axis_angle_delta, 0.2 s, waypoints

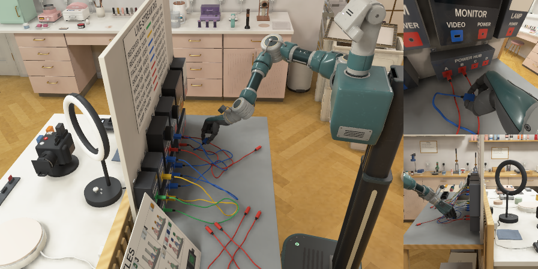R 590 -25 55, 29 43 -85, 84 -55 1, 5, tips 14 33 124, 16 62 126, 7 44 63, -10 42 56, -22 41 51. Base. Camera 226 1166 972, 25 -77 -58, -96 -28 -3

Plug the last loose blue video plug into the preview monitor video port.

position: -0.2 -2.2 -0.1; rotation: -0.14 0.07 0.99 9.6; gripper: 0.0; thumb: 0.3 2.5 -0.9; index: 0.4 -2.5 -1.0; middle: 0.0 0.0 0.0; ring: 0.0 0.0 0.0; little: 0.0 0.0 0.0
base: 0.0 0.0 0.0
